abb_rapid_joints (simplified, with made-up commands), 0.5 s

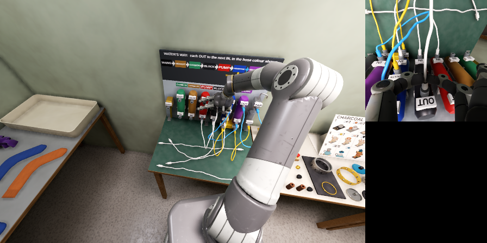R joints 45 38 33 98 -28 38 -87, 688 -176 1040, 34 6 -94, 30 94 17, 2, tips 0 -16 156, 30 119 162, 0 9 157, -30 119 161. Torso joints 844. Base. Head -8 48. Camera 18 146 1712, 66 -9 -74, -14 -99 0
MoveAbsJ [44.6,38.1,33.2,97.5,-27.6,37.8,-87.1], v10, fine, tool0;
g_MoveTo 1.9;
Set_thumb [0.0,-15.9,155.9];
Set_index [30.3,119.1,161.6];
Set_middle [0.0,9.3,157.3];
Set_ring [-30.3,119.3,161.5];
Set_torso [844.3];
Set_base [0.0,0.0,0.0];
Set_head [-8.1,48.0];

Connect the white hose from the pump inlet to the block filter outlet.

MoveAbsJ [43.7,39.9,32.8,94.2,-28.2,39.3,-87.8], v30, fine, tool0;
g_MoveTo 0.0;
Set_thumb [0.0,-7.2,152.6];
Set_index [30.3,103.9,171.9];
Set_middle [0.0,-4.7,151.2];
Set_ring [-30.3,104.0,171.8];
Set_base [-0.1,0.0,0.0];
